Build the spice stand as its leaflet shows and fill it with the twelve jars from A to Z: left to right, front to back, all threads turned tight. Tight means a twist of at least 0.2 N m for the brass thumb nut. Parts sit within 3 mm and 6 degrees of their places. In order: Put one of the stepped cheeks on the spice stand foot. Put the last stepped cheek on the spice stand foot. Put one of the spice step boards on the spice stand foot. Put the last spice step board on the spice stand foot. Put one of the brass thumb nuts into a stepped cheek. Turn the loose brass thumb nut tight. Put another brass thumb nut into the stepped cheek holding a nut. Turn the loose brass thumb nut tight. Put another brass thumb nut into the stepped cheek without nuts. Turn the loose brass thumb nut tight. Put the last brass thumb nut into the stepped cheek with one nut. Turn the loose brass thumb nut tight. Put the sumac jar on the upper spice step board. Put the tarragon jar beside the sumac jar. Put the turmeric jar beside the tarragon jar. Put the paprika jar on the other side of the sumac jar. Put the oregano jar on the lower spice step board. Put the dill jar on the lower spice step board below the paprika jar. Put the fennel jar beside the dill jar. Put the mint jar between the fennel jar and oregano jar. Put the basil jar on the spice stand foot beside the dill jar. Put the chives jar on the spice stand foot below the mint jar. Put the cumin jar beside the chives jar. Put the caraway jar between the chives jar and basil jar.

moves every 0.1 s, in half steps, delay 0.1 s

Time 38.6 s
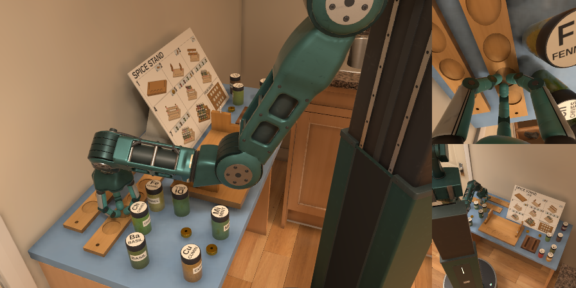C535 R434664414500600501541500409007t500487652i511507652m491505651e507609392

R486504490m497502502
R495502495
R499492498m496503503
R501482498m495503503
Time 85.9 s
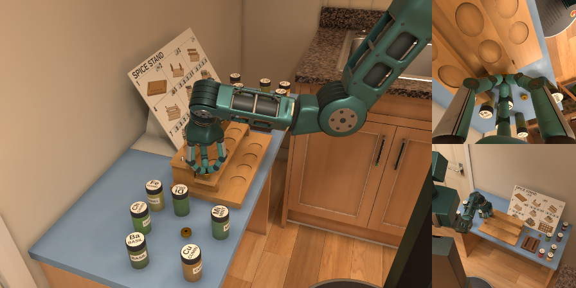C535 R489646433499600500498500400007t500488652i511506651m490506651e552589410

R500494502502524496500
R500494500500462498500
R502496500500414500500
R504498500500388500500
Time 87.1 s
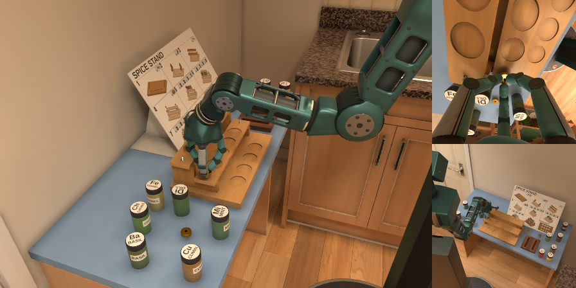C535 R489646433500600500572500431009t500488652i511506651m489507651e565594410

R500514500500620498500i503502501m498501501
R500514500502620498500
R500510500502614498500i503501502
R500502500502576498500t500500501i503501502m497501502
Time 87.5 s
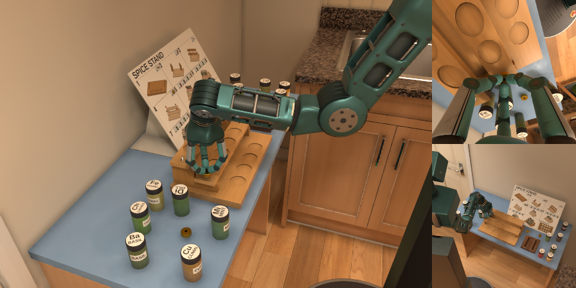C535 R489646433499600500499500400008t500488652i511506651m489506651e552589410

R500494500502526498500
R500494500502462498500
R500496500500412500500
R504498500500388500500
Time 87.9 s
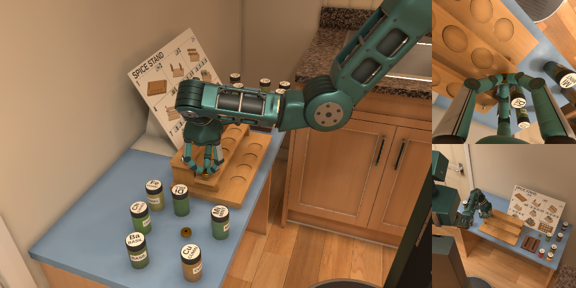C535 R488645433501600500496500400012t500488653i513508653m487508653e555590410

R504496502500384500500t500500499
R502498502500382500500
R498502502500390502500
R498510502500430502500
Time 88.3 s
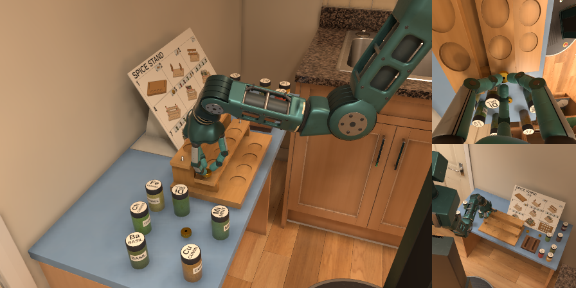C535 R489645433501600500563499423012t500488652i513508653m487508653e564594410

R500518502500480502500
R502516500500540500500
R502514498500588500500
R500514498500614498500
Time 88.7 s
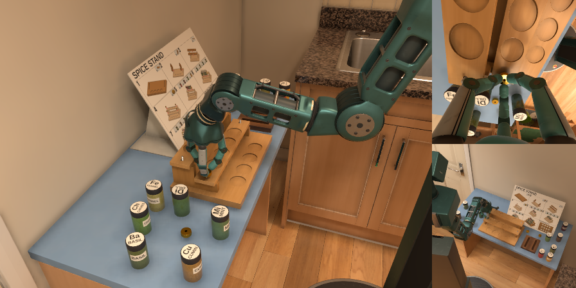C535 R489646434500600501572501431012t500488652i512507651m486508653e565594410

R500514498500620498500
R498514498500622500500
R498510498502614500500
R498502498502576500500i500500501
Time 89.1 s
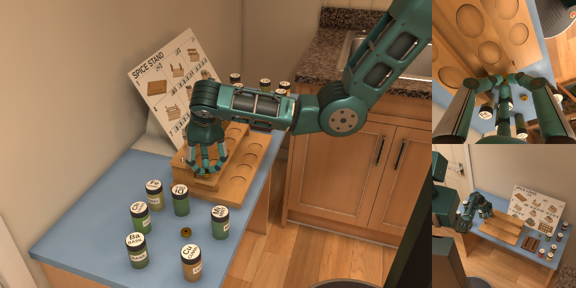C535 R489646434500600499498499400012t500488652i513507651m486508653e552589410

R498494500502524498500
R498494500500462498500
R500496500500414500500
R504498500500388500500
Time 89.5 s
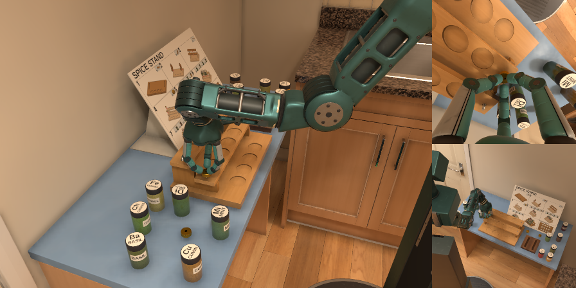C535 R488645433501600499496499400012t500488652i513507652m486508653e555590410

R504498500500382500500
R502498502500382500500
R498500502500390502500
R496500502500430504500
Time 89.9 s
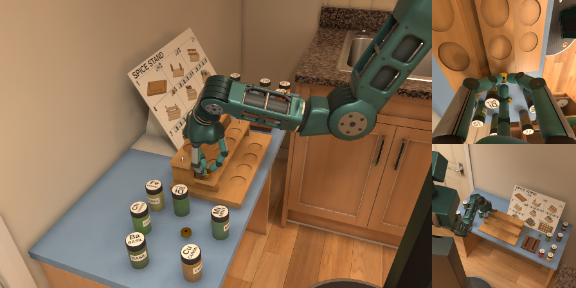C535 R489645433502600500563499423012t500488652i513507652m486508653e564594410

R498500502500472502500
hold
R502500500500500500500
R502502500
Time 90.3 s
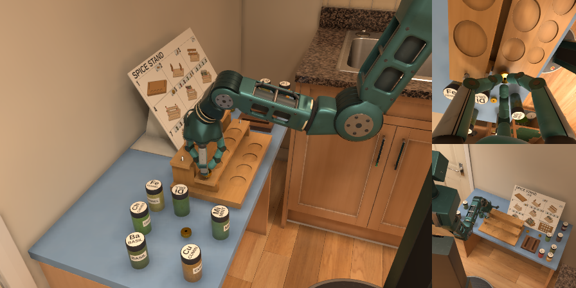C535 R488645434500600500584500446012t500488652i513507652m486508653e567595411

R502510500
R500518500500508500500
R500516500500546500500
R500512500500588498500t500499501
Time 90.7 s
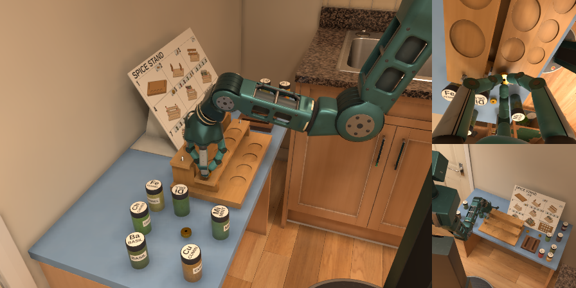C535 R489646434500600500582500442011t500488652i513507652m486508653e567595411

R500512500500614498500t500499502
R500512500500620498500
R500512498500620498500
R500510498500612498500t500496502
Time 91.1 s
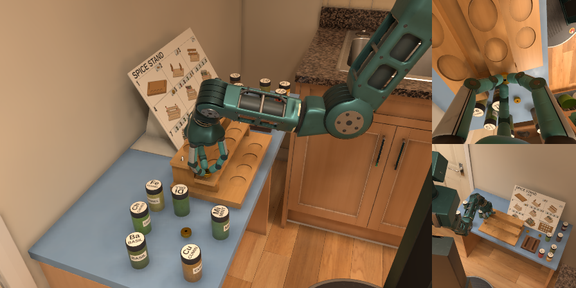C535 R488646434499600500518500402011t500490652i514508652m486508653e556590410

R500502498502574498500t500494502
R500494498502522498500
R500494498500460498500t500499500
R500494500498412498500
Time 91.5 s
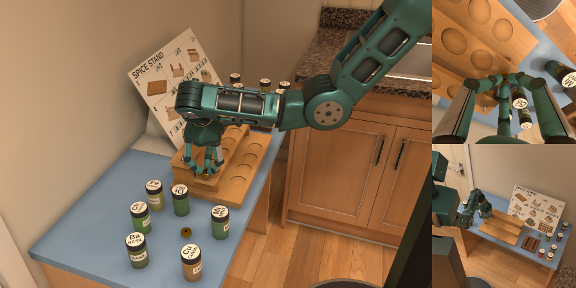C535 R488645434500600501480501402014t500485654i513508652m486508653e552589410

R504498502500388500500
R504498502500382502500
R502500500500382500500
R498502500500390500500
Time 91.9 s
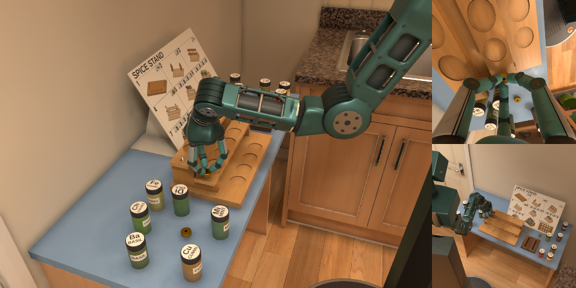C535 R489645433501600500555500417012t500488653i513507652m486508653e564594410

R498510500500430502500
R498516502500480502500
R502514500498540500500
R500514500498588500500
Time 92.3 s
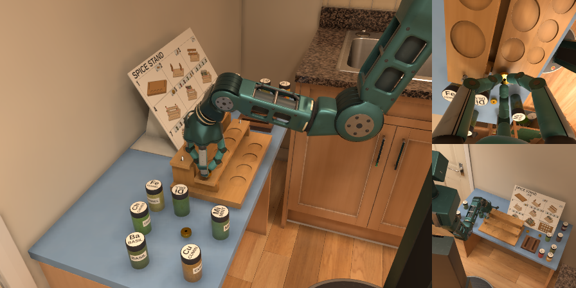C535 R488646434500600501583500445012t500488653i512507651m486508653e567595411

R500514498500614500500i501501501
R498514498502622498500
R498512498502622498500
R498510500502614500500t500501500
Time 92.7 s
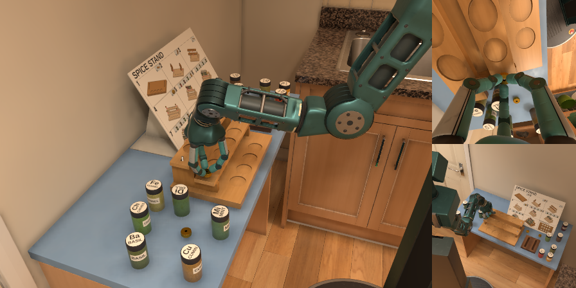C535 R489646434500600500519500402012t500488652i512507651m486508653e555590410

R498502500502574500500
R498494500502524498500
R498494500500462498500t500499500
R500496500500414500500t500499500
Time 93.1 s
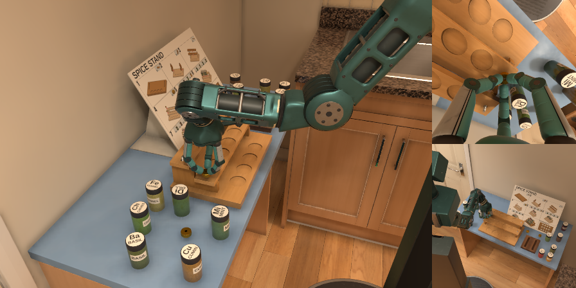C535 R488645434500600500481500402012t500489652i513507652m486508653e552589410

R504498500500388500500
R504496500500384500500
R502498502500382500500
R498502502500390502500
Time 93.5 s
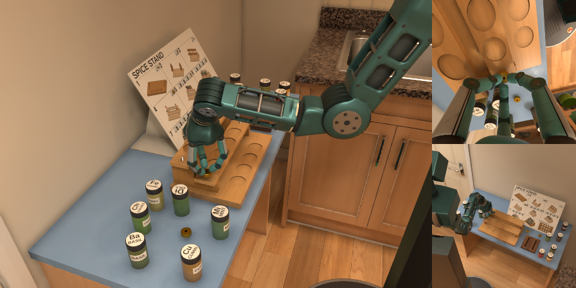C535 R489645433501600500555499416012t500488653i513508652m486508653e564594410

R498510502500428502500
R500518502500480502500
R502516500500542500500
R502512500500590500500
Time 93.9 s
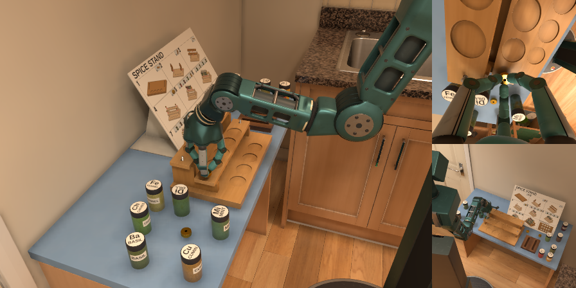C535 R488646434500600501582501443012t500488652i513508652m486508653e567595411

R502512500500614498500
R500512500500620498500
R500512498500622498500t500501501
R500510498502614500500
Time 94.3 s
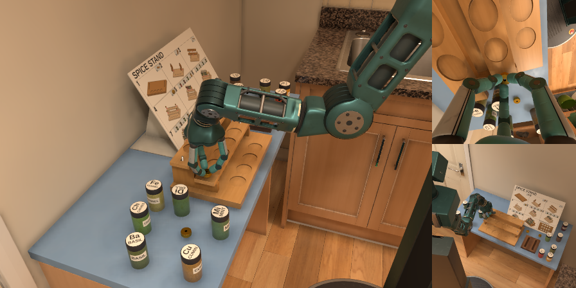C535 R489646434500600500519500402012t500488652i513508652m486508653e555590410

R500502498502574498500t500501501
R500494498500524498500
R500494498500462498500t500499499
R500496500500414498500
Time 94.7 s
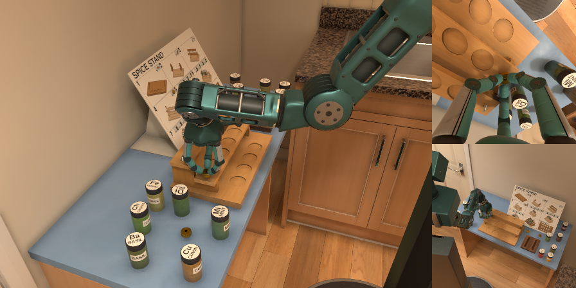C535 R488646434500600500481500402012t500489653i514508652m486508653e552589410

R504496500500388500500
R504496502500384500500
R502500502500382500500
R498502502500390500500
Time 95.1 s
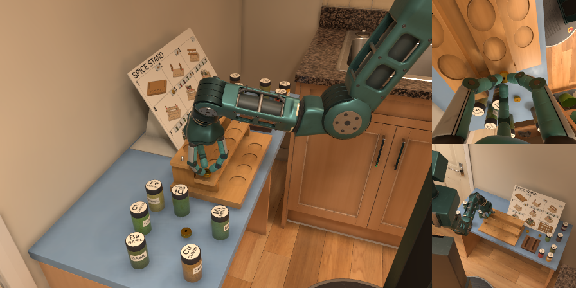C535 R489645433501600500555500416013t500488652i513508652m486508653e564594410

R498510502500428502500
R500516500500478502500
R502516500498542500500
R502512500500590500500
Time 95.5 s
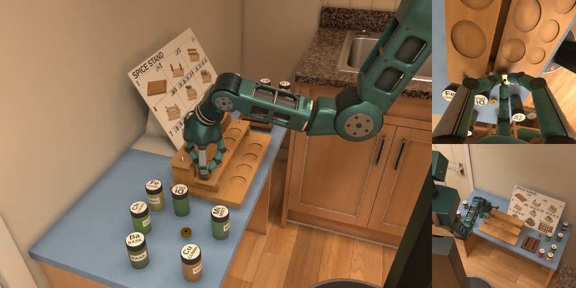C535 R488646434500600501582500443012t500487652i513508652m486508652e566595411

R502512500500614500500
R500512500502620498500t500501501m499501501
R500512500502622498500t500503501i501500501
R500510500502614498500m498501501
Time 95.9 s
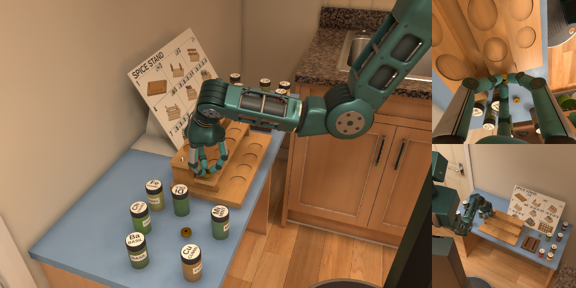C535 R489646434500600500519500402012t500488652i513508652m487508652e556591410

R500502500502574498500
R500494498500524498500
R500494498500462498500t500498499
R502496498500414498500t500497499
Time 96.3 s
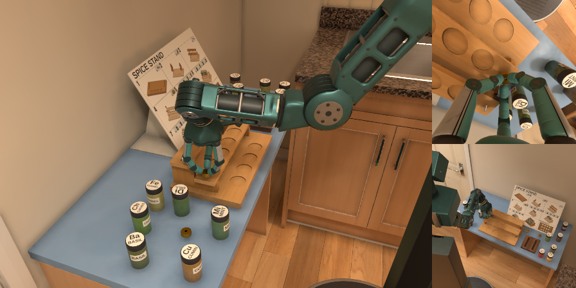C535 R488646434500600500478500402012t500490653i514508653m485508653e550588410

R504498500500388500500
R504498502500382500500t500499500
R502498502500382502500
R498502502500390502500
